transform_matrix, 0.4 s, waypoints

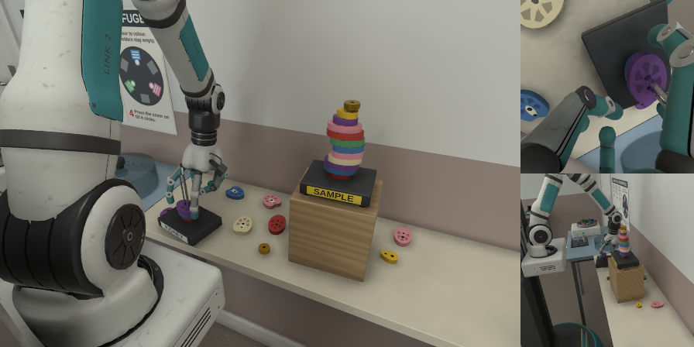R 438 142 62, -17 6 -98, -7 100 7, 63, tips 0 15 127, 72 -24 147, 44 62 147, -16 22 108, -26 -9 109. Camera -78 -296 523, 76 40 -51, 45 -89 -3
matrix: -0.983 -0.067 -0.171 0.438 -0.078 0.995 0.058 0.142 0.166 0.071 -0.984 0.062; gripper: 0.063; thumb: 0.000 0.015 0.127; index: 0.072 -0.024 0.147; middle: 0.044 0.062 0.147; ring: -0.016 0.022 0.108; little: -0.026 -0.009 0.109

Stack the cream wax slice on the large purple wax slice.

matrix: -0.983 -0.067 -0.171 0.437 -0.078 0.995 0.058 0.141 0.166 0.071 -0.984 0.076; gripper: 0.064; index: 0.073 -0.024 0.147; middle: 0.045 0.063 0.147
